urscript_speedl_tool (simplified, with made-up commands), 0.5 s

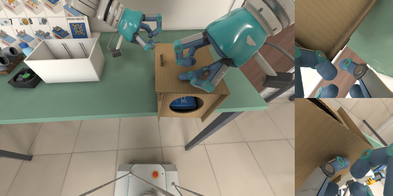R 78 171 182, -56 83 3, -83 -56 3, 4, tips 0 1 122, 19 0 91, 0 19 91, -19 0 91. L 32 194 354, 83 55 2, -55 83 0, 6, tips 0 -1 123, 20 0 91, 0 -20 91, -19 0 91. Base. Head 0 54. Camera 323, 0 81 58, 100 0 0

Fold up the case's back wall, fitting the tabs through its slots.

right: speedl(in_tool([-0.001, 0.030, -0.050, 0.00, 0.00, 0.00]), a=5)
right: rq_move(181)
right: set_thumb([0.000, 0.002, 0.000])
right: set_index([0.000, 0.000, 0.000])
right: set_middle([0.000, 0.000, 0.000])
right: set_ring([0.000, 0.000, 0.000])
left: speedl(in_tool([-0.011, 0.008, -0.049, 0.00, 0.00, 0.00]), a=5)
left: rq_move(243)
left: set_thumb([0.000, 0.000, 0.000])
left: set_index([0.000, 0.000, 0.000])
left: set_middle([0.000, 0.000, 0.000])
left: set_ring([0.000, 0.000, 0.000])
set_base([0.000, 0.000, 0.000])
set_head([0.00, 0.00])
